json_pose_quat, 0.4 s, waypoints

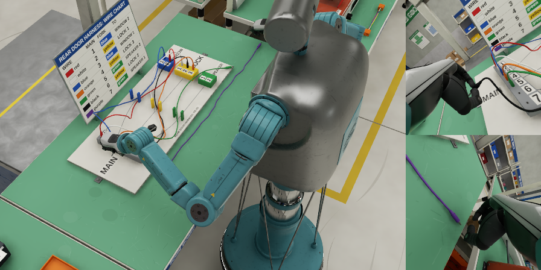R 381 -582 33, 4 -36 -93, 100 1 4, 6, tips 17 32 106, 18 62 108, 7 44 74. L 522 321 126, 20 -10 -97, -98 -10 -19, 0, tips 18 -35 106, 19 -55 108, 6 -45 63. Base. Camera -252 1070 1443, 32 -56 -77, -87 -49 -1
{"right": {"position": [0.381, -0.582, 0.033], "rotation": [0.145, 0.694, 0.696, -0.115], "gripper": 0.006, "thumb": [0.017, 0.032, 0.106], "index": [0.018, 0.062, 0.108], "middle": [0.007, 0.044, 0.074]}, "left": {"position": [0.522, 0.321, 0.126], "rotation": [0.030, -0.732, 0.672, -0.108], "gripper": 0.000, "thumb": [0.018, -0.035, 0.106], "index": [0.019, -0.055, 0.108], "middle": [0.006, -0.045, 0.063]}, "base": [0.000, 0.000, 0.000]}

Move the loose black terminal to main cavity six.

{"right": {"thumb": [0.017, 0.031, 0.106]}, "left": {"position": [0.527, 0.285, 0.138], "rotation": [-0.045, -0.749, 0.604, -0.269], "gripper": 0.001, "thumb": [0.019, -0.040, 0.105], "index": [0.020, -0.050, 0.106]}}
